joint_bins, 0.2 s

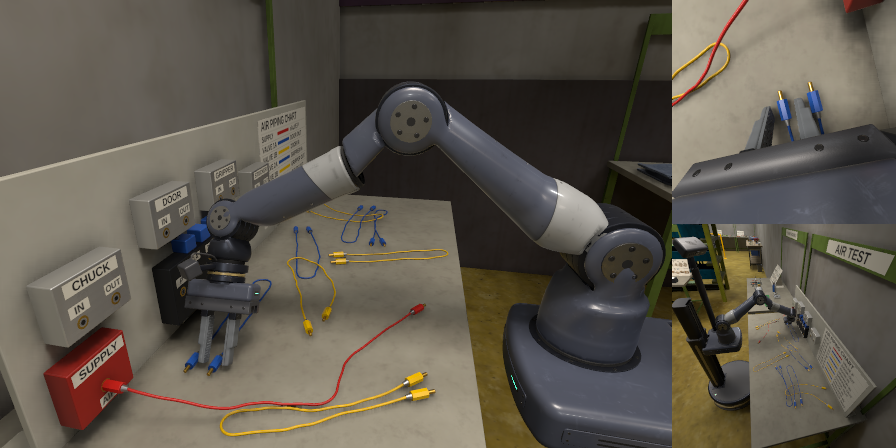R joints -5 63 53 33 66 -102, 653 169 19, -2 50 -86, 100 5 0, 30. Torso joints 505. Base. Camera 343 639 458, 21 -91 -37, -97 -22 0

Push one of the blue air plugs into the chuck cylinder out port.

128 129 127 128 128 128 70 128 128 128 128
